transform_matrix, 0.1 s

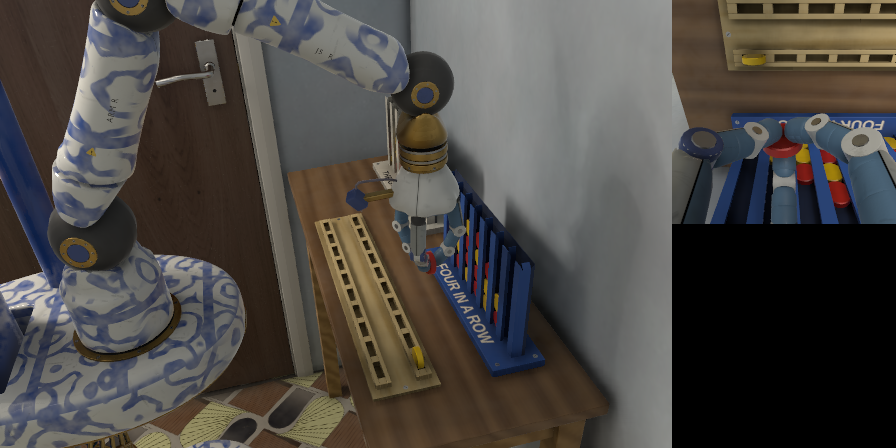R 498 -95 926, 1 0 -100, 50 87 0, 8, tips 0 -11 145, 9 4 144, -13 8 146. Base. Camera 287 -728 1425, 12 83 -54, 98 -20 -9
matrix: -0.867 0.499 0.011 0.498 0.499 0.867 -0.005 -0.095 -0.012 0.001 -1.000 0.926; gripper: 0.008; thumb: 0.000 -0.011 0.145; index: 0.009 0.004 0.144; middle: -0.013 0.008 0.146
base: 0.000 0.000 0.000

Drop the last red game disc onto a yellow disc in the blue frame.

matrix: -0.867 0.499 0.008 0.529 0.499 0.867 -0.004 -0.099 -0.009 0.001 -1.000 0.970; gripper: 0.000; thumb: 0.000 -0.007 0.143; index: 0.005 0.006 0.143; middle: -0.004 0.002 0.142
